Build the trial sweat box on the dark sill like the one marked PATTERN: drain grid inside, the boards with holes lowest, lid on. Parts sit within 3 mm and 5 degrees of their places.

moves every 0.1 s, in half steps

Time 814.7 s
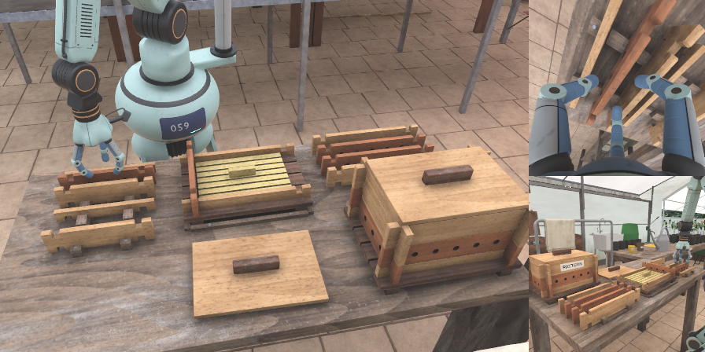C540 R394672464500600499519499402058t500463646i532518646m468519647e414532498

R502538501t500512500i490494500m511494500
R500528500t500512500i489494500m511494500
R499514502t500512500i489494500m511494500
Rm508496500
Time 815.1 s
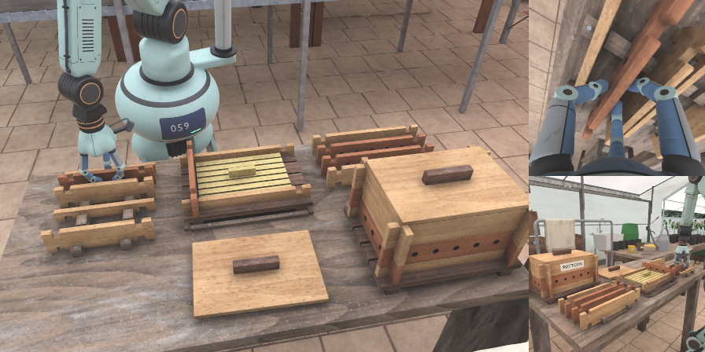C540 R394679464499600499519499402027t500479647i520511647m481511647e412536494

R500500500502500501500t500504499i494497498m506496498
Rt500506497i492495495m509494495
hold
Rt500508497i495495498m506495497
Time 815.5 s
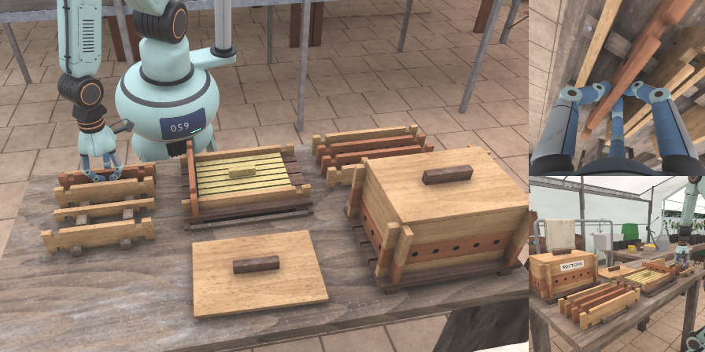C540 R394679464499600500519500402015t500482646i512508644m489508645e413536493

Ri498496499m502496499
R500496500i499496500
R500482500t500507497m501495499
R500466500
